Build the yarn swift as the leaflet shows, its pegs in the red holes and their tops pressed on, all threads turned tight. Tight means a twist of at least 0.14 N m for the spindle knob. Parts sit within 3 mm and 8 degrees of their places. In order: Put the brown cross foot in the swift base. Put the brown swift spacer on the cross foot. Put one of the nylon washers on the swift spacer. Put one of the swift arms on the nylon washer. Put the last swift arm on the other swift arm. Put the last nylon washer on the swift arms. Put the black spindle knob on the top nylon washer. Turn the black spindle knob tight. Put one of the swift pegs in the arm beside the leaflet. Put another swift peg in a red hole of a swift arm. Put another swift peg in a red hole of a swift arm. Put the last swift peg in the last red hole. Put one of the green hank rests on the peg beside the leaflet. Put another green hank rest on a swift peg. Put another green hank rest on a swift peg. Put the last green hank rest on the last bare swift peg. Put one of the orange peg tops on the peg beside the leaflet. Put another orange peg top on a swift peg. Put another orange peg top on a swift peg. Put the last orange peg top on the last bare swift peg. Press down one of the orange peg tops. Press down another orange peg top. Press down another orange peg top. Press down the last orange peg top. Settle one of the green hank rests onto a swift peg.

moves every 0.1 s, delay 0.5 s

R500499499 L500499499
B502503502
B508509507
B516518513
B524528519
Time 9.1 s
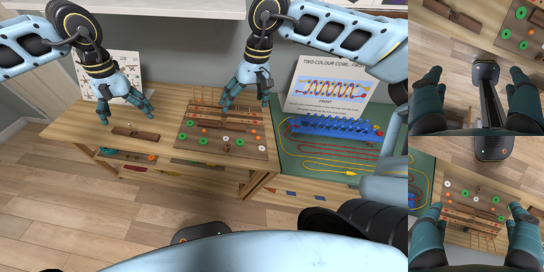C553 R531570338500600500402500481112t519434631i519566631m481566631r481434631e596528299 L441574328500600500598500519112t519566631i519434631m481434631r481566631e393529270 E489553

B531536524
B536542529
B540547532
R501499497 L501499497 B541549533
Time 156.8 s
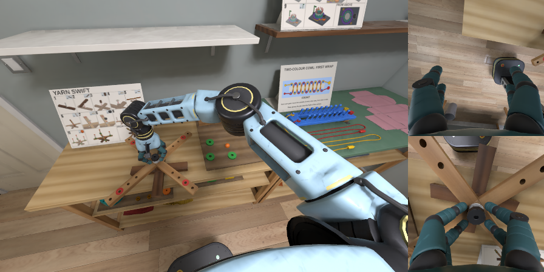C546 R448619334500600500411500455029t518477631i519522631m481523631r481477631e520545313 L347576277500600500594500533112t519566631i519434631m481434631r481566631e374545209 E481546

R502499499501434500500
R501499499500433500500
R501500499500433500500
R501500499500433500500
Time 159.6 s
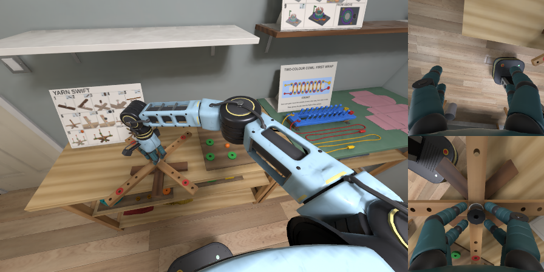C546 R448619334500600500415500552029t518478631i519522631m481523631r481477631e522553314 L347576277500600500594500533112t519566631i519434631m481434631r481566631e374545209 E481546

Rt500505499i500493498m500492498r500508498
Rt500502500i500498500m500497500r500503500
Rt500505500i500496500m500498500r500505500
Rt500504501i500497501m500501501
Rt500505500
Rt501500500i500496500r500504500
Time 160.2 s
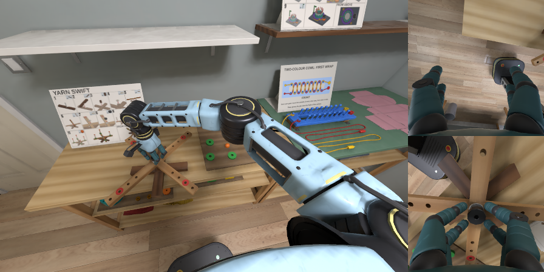C546 R448619334500600500414500551018t518483631i519517631m481517631r481483631e522553314 L347576277500600500594500533112t519566631i519434631m481434631r481566631e374545209 E481546

Rt500509496i500487495m500486495r500513495
R501501499t500518491i500474486m500471485r500526485
Rt500523487i500467478m500465478r500533477
Rt500519490i500471481m500470482r500530480
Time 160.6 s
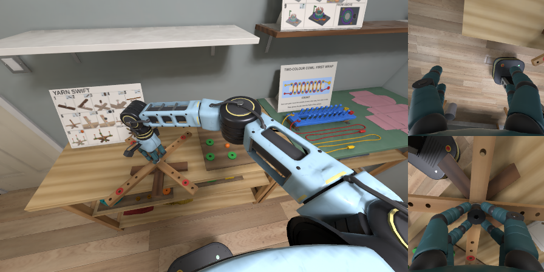C546 R448619334500600500414500552013t518486632i519515631m481517631r481487631e522553314 L347576277500600500594500533112t519566631i519434631m481434631r481566631e374545209 E481546

R502500499t499516492i500473483m500473484r500528482
R502500499t499514493i500474484m500475485r500527483
R502501499i500475485m500476486r500526484
Rt498512494i500476486m500477487r500525485
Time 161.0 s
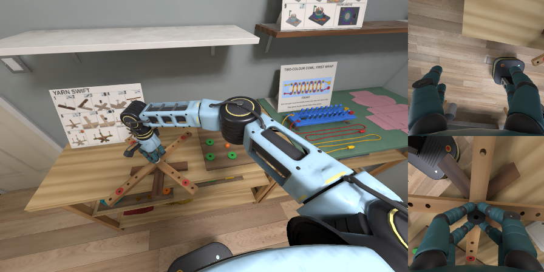C546 R448619334500600500414500552000t519493628i519509629m481510629r481491630e522553314 L347576277500600500594500533112t519566631i519434631m481434631r481566631e374545209 E481546

Ri500477487m500478488r500524486
R501501499500508500500t499511495i500478488r500523487
R501501499500528500500i500479489m500479489
R501501499500548500500t499510495r500522488
R502501499500562500500i500480489m500480490
R502501499500567500500i500480490m500481490r500521489
R502500499500569500500i500481490
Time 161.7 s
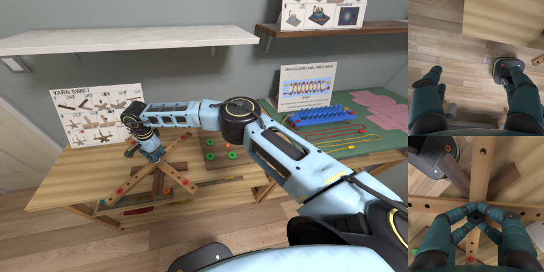C546 R448619334500600500415500552000t520494628i519509629m481510629r481492629e522554314 L347576277500600500594500533112t519566631i519434631m481434631r481566631e374545210 E481546

R502500499500569500500t499509496m500481491
R502501499500569500500r500520490
R502501499500569500500i500481491m500482491
R502500499500569500500
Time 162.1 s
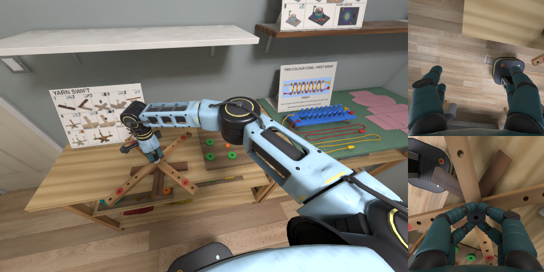C546 R448619334500600500453500588000t520494628i519509629m481510629r481491629e521553314 L347576277500600500594500533112t519566631i519434631m481434631r481566631e374545210 E481546

R502500499500569500500t498509496i500482491r500519490
R502501499500569500500t498508496i500483492m500484492r500519491
R502501499500568500500i500484492r500518491
R502500499500568500500t499508497m500485493
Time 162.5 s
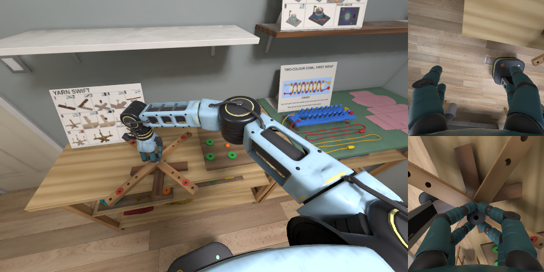C546 R448619334500600500539500592000t520494628i519509629m481510629r481491630e522553314 L347576277500600500594500533112t519566631i519434631m481434631r481566631e374545210 E481546

R502500499500568500500t499508497i500485493r500517492
R502501499500568500500
R502501499500568500500m500486493
R502501499500568500500t499507497i500486494m500487494r500516493
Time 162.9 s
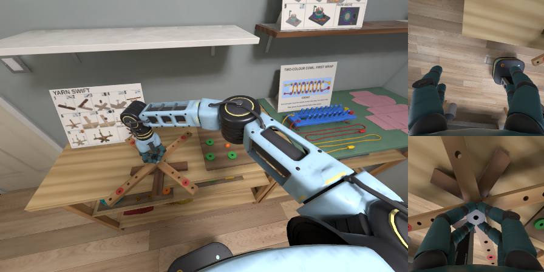C546 R448619334500600500589500545000t520493629i519509630m481510629r481491630e522553314 L347576277500600500594500533112t519566631i519434631m481434631r481566631e374545210 E481546

R502500499500569500500t499506497i500487494r500515493
R502500499500569500500i500488495m500488495
R502500499500568500500t499506498r500514494
R502500499500568500500
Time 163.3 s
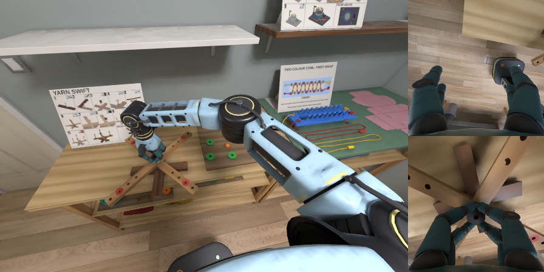C546 R448619334500600500595500468000t520493629i519509630m481510629r481491630e522552314 L347576277500600500594500533112t519566631i519434631m481434631r481566631e374545210 E481546

R502501499499568500500
R502501499499568500500i500489495m500489495
R502500499499568500500t499505498i500490496m500490496r500512495
R502500499500568500500t499504498i500491496m500491496r500511495
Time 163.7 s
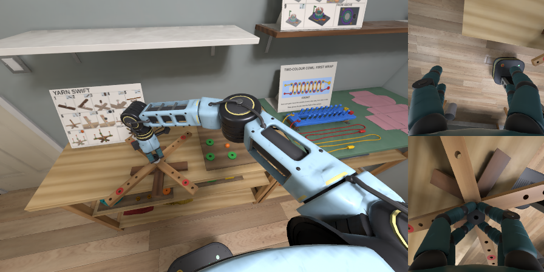C546 R448619334500600500543501410000t520493629i519509630m481510630r481490630e522551314 L347576277500600500594500533112t519566631i519434631m481434631r481566631e374545210 E481546

R502501499500568500500i500492497m500492497r500510496
R502501499500568500500t499503499
R502500499500560500500
R501500499500540500500t499504499r500511496
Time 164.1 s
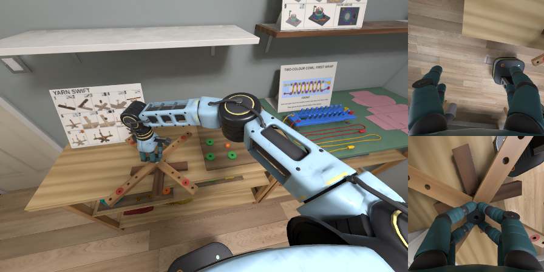C546 R448619334500600500457500410000t520493629i519510630m481510630r481490630e521551314 L347576277500600500594500533112t519566631i519434631m481434631r481566631e374545210 E481546

Rr500510496
hold
Rt499503499i500493497m500493497r500509496
Rt499502499i500494498m500494498r500507497
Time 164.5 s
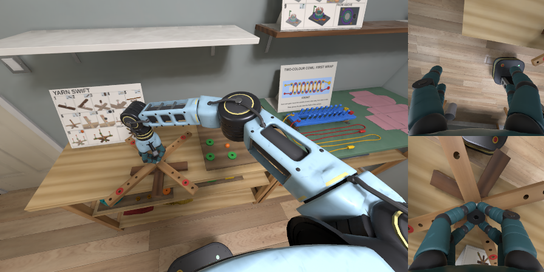C546 R448619334500600500406500465001t520493629i519510630m481511630r481490630e521550314 L347576277500600500594500533112t519566631i519434631m481434631r481566631e374545210 E481546

R502500499500500501500t499501499
Rt499499500i500497499m500497499r500504498
Rt499492501i500505500m500504500r500496500
Rt499486501i500511500m500510500r500489500
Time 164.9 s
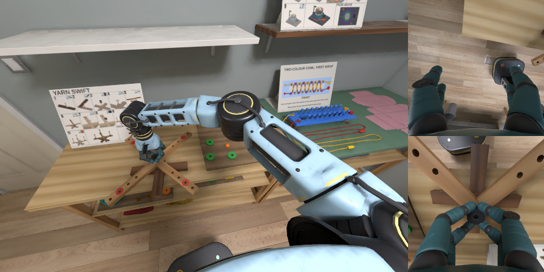C546 R448619334500600500402500482001t520493630i519510630m481511630r481490631e521550314 L347576277500600500594500533112t519566631i519434631m481434631r481566631e374545210 E481546

Rt499486502i500512501m500511501r500488501
Rt499489501i500512501m500512501r500488501
Rt500496500m500508501r500494500
Ri500502500m500502500r500498500
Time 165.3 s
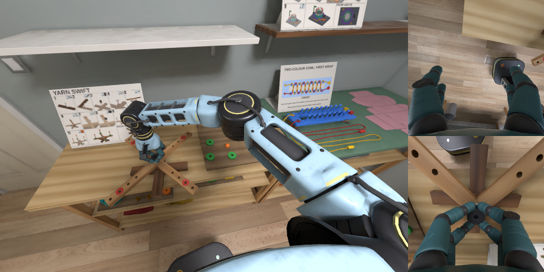C546 R448619334500600500402500483006t519489630i519512630m481512630r481489630e521550314 L347576277500600500594500533112t519566631i519434631m481434631r481566631e374545210 E481546

R501500499500499500500t500501500
R501499499500494500500
R501498499500485500500i500499500m500499500
R501498499500469500500
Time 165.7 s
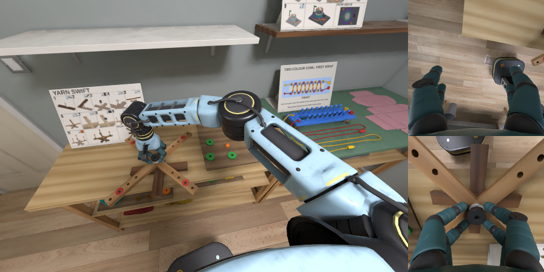C546 R448619334500600500402500482031t519476631i519523631m481523631r481477631e521550314 L347576277500600500594500533112t519566631i519434631m481434631r481566631e374545209 E481546

R501498499500452500500
R501499499500441500500
R502499500500436500500
R502500500501434500500
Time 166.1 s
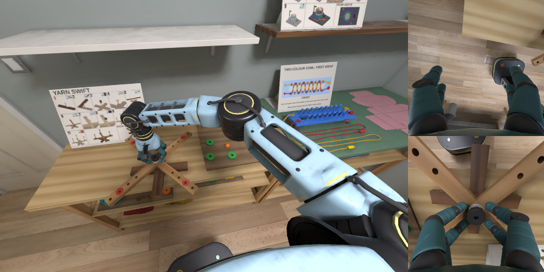C546 R448619334500600500403500476030t519477631i519523631m481523631r481477631e521550314 L347576277500600500594500533112t519566631i519434631m481434631r481566631e374545209 E481546

R502500500501433500500
R501500499500433500500
R501499499500433500500
R501499499500434500500
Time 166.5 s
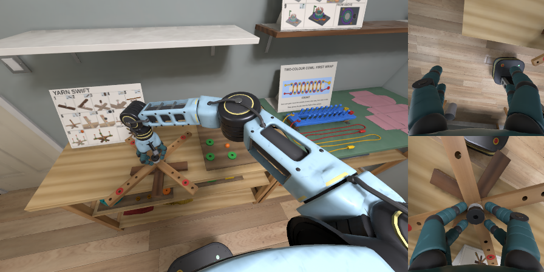C546 R448619334500600500434500425029t519477631i519523631m481523631r481477631e521551314 L347576277500600500594500533112t519566631i519434631m481434631r481566631e374545209 E481546

R502499499500434500500
R502499499500434500500
R502499499500433501500
R501500499500433501500
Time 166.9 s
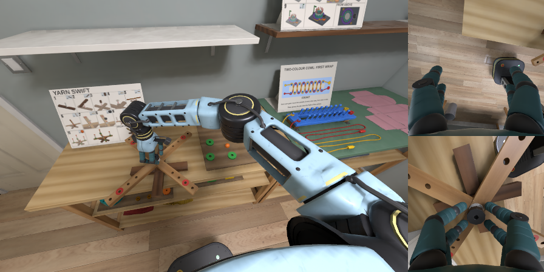C546 R448619334500600500506500400029t519477631i519523631m481523631r481477631e521552314 L347576277500600500594500533112t519566631i519434631m481434631r481566631e374545209 E481546

R501500499500433501500
R501500499501433500500
R502499499501433500500
R502499499500434500500
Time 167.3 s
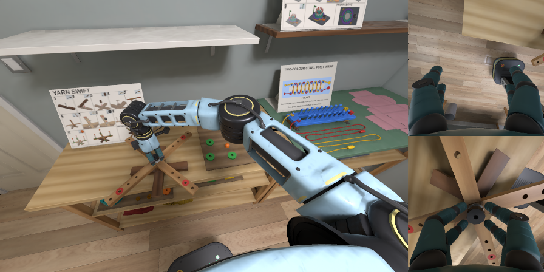C546 R448619334500600500581500441029t519477631i519523631m481523631r481477631e521552314 L347576277500600500594500533112t519566631i519434631m481434631r481566631e374545209 E481546

R502499499500434500500
R501500500500434500500
R501500499500433501500
R501499499500433501500
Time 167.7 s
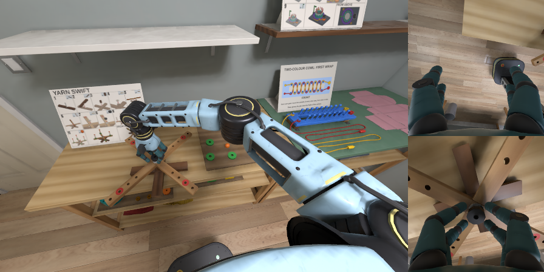C546 R448619334500600500600500505029t519477631i519523631m481523631r481477631e521553314 L347576277500600500594500533112t519566631i519434631m481434631r481566631e374545209 E481546

R502499499500433500500
R502499500500433500500
R502499500500434500500
R501499499500434500500
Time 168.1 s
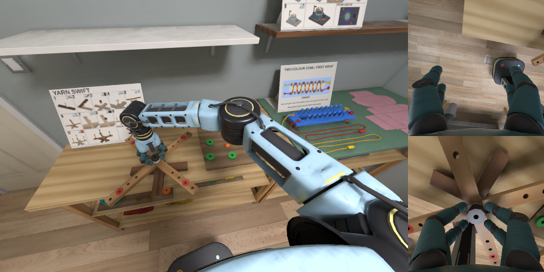C546 R448619334500600500560500580029t519477631i519523631m481523631r481477631e521554314 L347576277500600500594500533112t519566631i519434631m481434631r481566631e374545209 E481546

R501499499500433500500
R501500499500433500500
R502500499500435500500
R502500499500451500500
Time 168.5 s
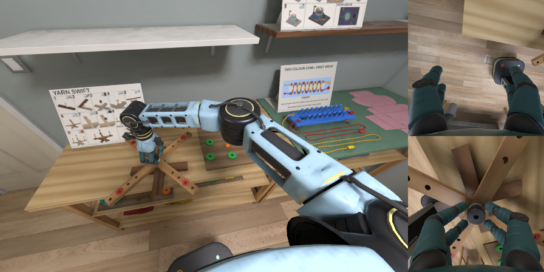C546 R448619334500600500497500600029t519477631i519523631m481523631r481477631e522554314 L347576277500600500594500533112t519566631i519434631m481434631r481566631e374545209 E481546

R502499499500472500500
hold
hold
hold
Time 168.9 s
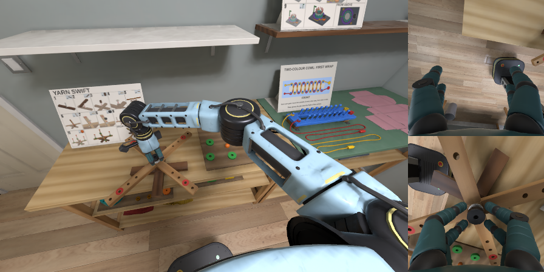C546 R448619334500600500428500569029t519477631i519523631m481523631r481477631e522555314 L347576277500600500594500533112t519566631i519434631m481434631r481566631e374545209 E481546

hold
Rt500510500i500491500m500491500r500510500
Rt500512500i500488500m500488500r500512500
Rt500507500i500493500m500493500r500507500
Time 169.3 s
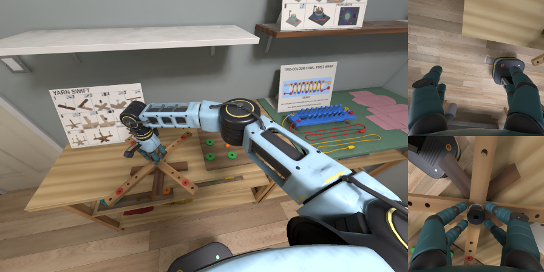C546 R448619334500600500413500549029t519477631i519523631m481523631r481477631e522555314 L347576277500600500594500533112t519566631i519434631m481434631r481566631e374545209 E481546

Rt500510496i500485494m500485494r500515494
Rt500517491i500475486m500473486r500526486
R501500500t500521488i500469481m500467480r500532480
R502500499t500518489i500472482m500468480r500531480
R502500499t499517491i500472482m500468480r500532480
R502500499t499512494i500478487m500476486r500526485
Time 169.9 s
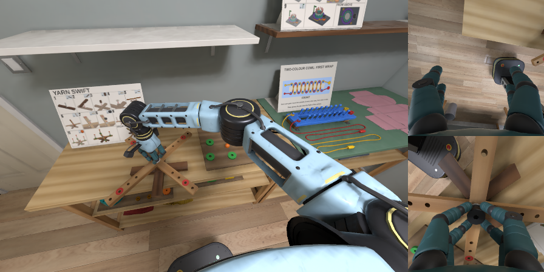C546 R448619334500600500413500549011t519486632i519514631m481516632r481486631e522555314 L347576277500600500594500533112t519566631i519434631m481434631r481566631e374545209 E481546

R502501499t499510496i500480489m500478488r500523487
Rt499509497i500482491m500480490r500521489
R502502499t499511495i500479488m500477487r500524487
Rt498513493i500477486m500475485r500526485
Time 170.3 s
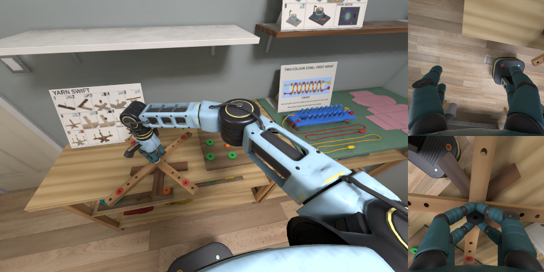C546 R448619334500600500413500549000t520494627i519507628m481509629r481490629e522555314 L347576277500600500594500533112t519566631i519434631m481434631r481566631e375545209 E481546

R502501499i500476486m500474485r500527485
R502501499500508500500t499512494i500478487m500476486r500525486
R502501499500528500500t499511494i500479488m500477487r500524487
R502501499500549500500t499510495i500480489m500478488r500523488
R502501499500562500500i500481490m500479489r500522489
R502501499500567501500t499509496
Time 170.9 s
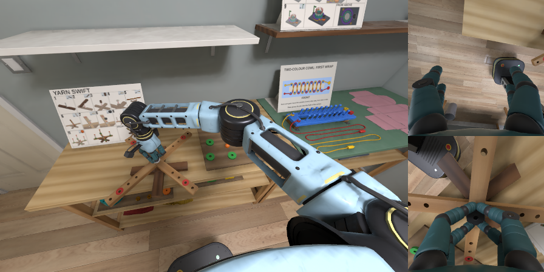C546 R448620334500600500413500549000t520495628i519507629m481509629r481490629e521555314 L347576277500600500594500533112t519566631i519434631m481434631r481566631e374545210 E481546

R502500499500569501500i500482490r500521489
R502500499500569501500i500482491m500480490
R502501499500569500500i500483491r500520490
R501501499500569500500t498508496m500481490
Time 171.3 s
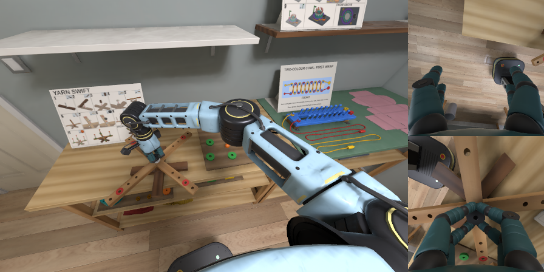C546 R448620334500600500443500582000t520494628i519507629m481510629r481490630e521555314 L347576277500600500594500533112t519566631i519434631m481434631r481566631e374545210 E481546

R501500499500569500500
R501500499500569500500
R501500499500569500500i500484492m500482491r500519491
R501501498500569500500
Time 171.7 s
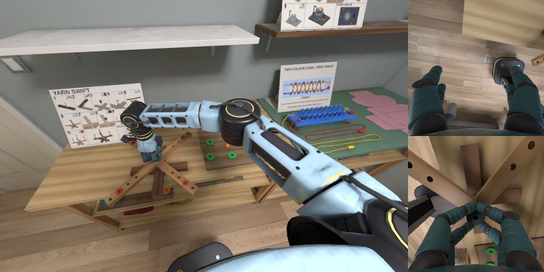C546 R448620334500600500518500598000t520494628i519508629m481510630r481490630e522555314 L347576277500600500594500533112t519566631i519434631m481434631r481566631e374545209 E481546

R501501498500569501500
R501500499500569501500
R501500499500568500500t499508497
R501501499500568500500
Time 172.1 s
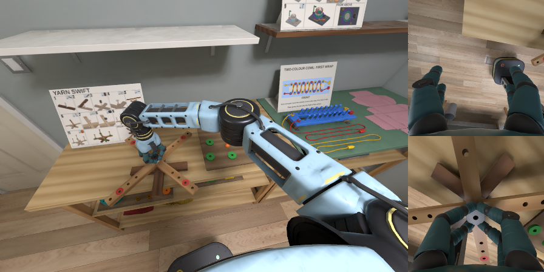C546 R448620334500600500583500555000t520494628i519508629m481510630r481490630e521554314 L347576277500600500594500533112t519566631i519434631m481434631r481566631e374545210 E481546

R501501499500568500500
R501500499500569500500i500485493m500483492r500518492
R501500499500569500500t499507497i500486494r500517492
R501501499500569500500t499506497i500487494m500484493r500516492
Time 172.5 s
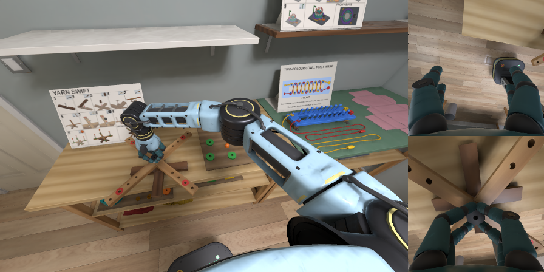C546 R448620334500600500598500479000t520494628i519508629m481510630r481490630e522554314 L347576277500600500594500533112t519566631i519434631m481434631r481566631e374545210 E481546

R501501499500568500500m500485493r500515493
R501500499500568500500t499505498i500488495m500486494
R501500500500568500500i500489495r500514494
R501500500500569500500
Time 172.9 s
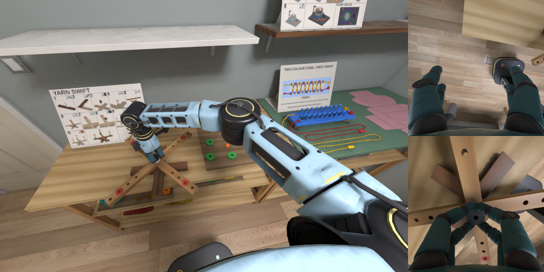C546 R448620334500600500553500415000t520494629i519508629m481510630r481490630e522554314 L347576277500600500594500533112t519566631i519434631m481434631r481566631e374545210 E481546

R501501500500569500500m500487494
R501501500500569501500i500490495r500513494
R501500500500568501500t499505498i500490496m500487495
R501500500500560501500m500488495r500513495
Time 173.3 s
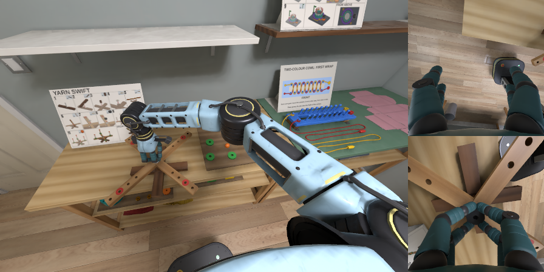C546 R448620334500600500477500403000t520493629i519508629m481510630r481490630e521554314 L347576277500600500594500533112t519566631i519434631m481434631r481566631e374545210 E481546

R502500499500540500500
Rt499504498r500512495
Ri500491496
Rm500489495
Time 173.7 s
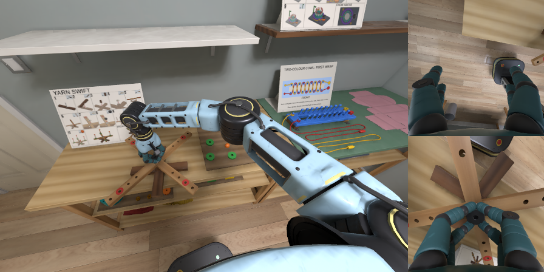C546 R448620334500600500414500449000t520493629i519508629m481511630r481489630e521553314 L347576277500600500594500533112t519566631i519434631m481434631r481566631e374545210 E481546

hold
Rt499504499
Rt499501500i500495498m500492497r500508497
Rt499493501i500505500m500502499r500498499
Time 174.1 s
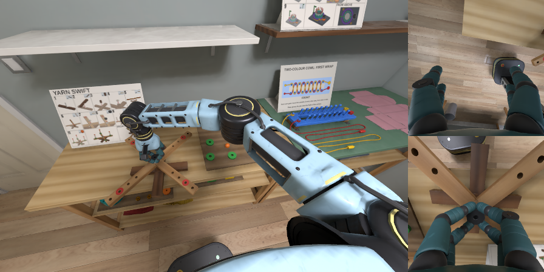C546 R448620334500600501402500482000t520493629i519508630m481511630r481489631e522553314 L347576277500600500594500533112t519566631i519434631m481434631r481566631e375545210 E481546

Rt499486501i500513501m500510500r500490500
Rt499485502i500514502m500511501r500488501
R501500499t499487501i500515502m500512501r500487501
Rt499495501i500508501m500509501r500494501
Rt500499500i500502500m500503500r500498500
Rt500501500m500499500
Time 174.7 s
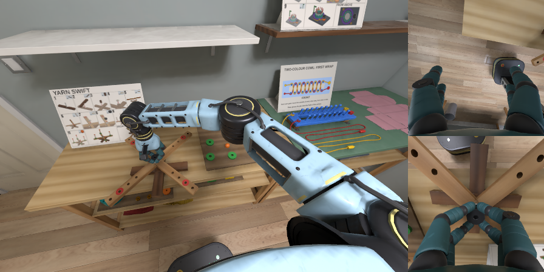C546 R448620334500600501402500482007t519487630i519511629m481513630r481487630e522553314 L347576277500600500594500533112t519566631i519434631m481434631r481566631e374545209 E481546

R502499500500494500500t500501500r500501500
R502498500500485500500i500499500
R502498500500469500500
R501498500500452500500
